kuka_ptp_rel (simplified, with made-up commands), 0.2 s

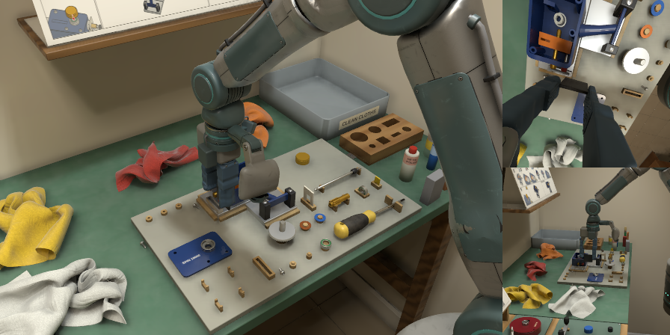R joints -2 28 105 1 47 -82, 555 19 100, -1 1 -100, -99 12 1, 43. Torso joints 113. Base. Camera 13 436 695, 59 -53 -60, -66 -75 0

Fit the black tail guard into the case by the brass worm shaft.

PTP_REL {A1 0.55, A2 3.47, A3 -4.95, A4 -0.02, A5 1.46, A6 -0.52}
GRIP(41.5)
